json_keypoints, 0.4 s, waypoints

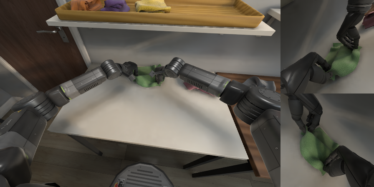R 639 -20 19, 5 2 -100, 91 42 5, 0, tips 14 36 125, 19 53 126, 1 50 126, -13 47 122, -27 48 109. L 640 128 46, 28 -13 -95, -86 40 -31, 1, tips 19 -35 125, 24 -51 126, 7 -51 127, -13 -47 122, -28 -49 109. Base. Head 8 46. Camera 119 12 535, 62 10 -78, 14 -99 -1
{"right": {"points": [633.1, -22.7, 139.2, 629.9, -24.4, 18.8, 648.4, -15.8, 19.9], "thumb": [13.8, 36.0, 125.0], "index": [18.7, 52.6, 126.1], "middle": [1.4, 50.3, 126.1], "ring": [-13.0, 47.2, 122.1], "little": [-27.2, 48.4, 109.5]}, "left": {"points": [606.4, 142.9, 160.6, 630.9, 131.8, 43.1, 649.1, 123.4, 49.6], "thumb": [18.7, -34.8, 124.8], "index": [24.4, -50.6, 125.7], "middle": [6.9, -51.2, 127.3], "ring": [-12.6, -47.1, 122.0], "little": [-27.9, -48.8, 109.2]}, "base": [0.0, 0.0, 0.000], "head": [0.141, 0.802]}

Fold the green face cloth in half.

{"right": {"points": [633.9, -23.3, 133.4, 630.4, -25.1, 13.1, 648.5, -16.7, 14.1], "thumb": [18.6, 69.3, 110.2], "index": [19.7, 32.9, 117.3], "middle": [4.5, 39.9, 120.4], "ring": [-13.0, 47.0, 122.0], "little": [-27.1, 48.4, 109.4]}, "left": {"points": [606.9, 142.9, 160.8, 631.8, 131.7, 43.5, 649.1, 123.8, 49.7], "thumb": [18.8, -65.0, 111.6], "index": [19.3, -35.1, 118.6], "middle": [4.8, -40.5, 121.2], "ring": [-12.6, -47.1, 121.9], "little": [-27.7, -49.5, 109.1]}, "base": [-0.7, 0.0, 0.000], "head": [0.143, 0.802]}
